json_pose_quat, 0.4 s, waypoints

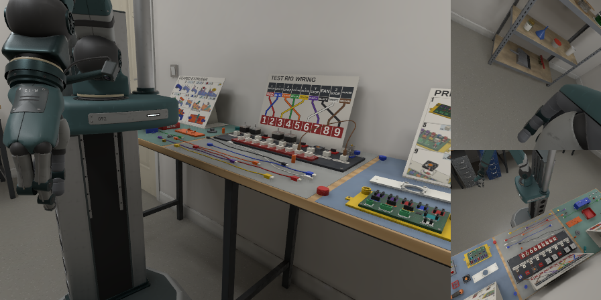R 472 -172 138, -11 5 -99, 90 -41 -12, 7, tips 15 31 124, 15 63 125, 6 43 74. Base. Camera 868 -198 297, -76 59 -27, 61 79 3
{"arm": {"position": [0.472, -0.172, 0.138], "rotation": [0.050, -0.839, -0.541, 0.035], "gripper": 0.007, "thumb": [0.015, 0.031, 0.124], "index": [0.015, 0.063, 0.125], "middle": [0.006, 0.043, 0.074]}, "base": [0.000, 0.000, 0.000]}

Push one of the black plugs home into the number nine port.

{"arm": {"position": [0.470, -0.171, 0.139], "rotation": [0.049, -0.839, -0.541, 0.034], "gripper": 0.008, "thumb": [0.015, 0.030, 0.124], "middle": [0.006, 0.044, 0.074]}, "base": [-0.088, 0.000, -0.012]}
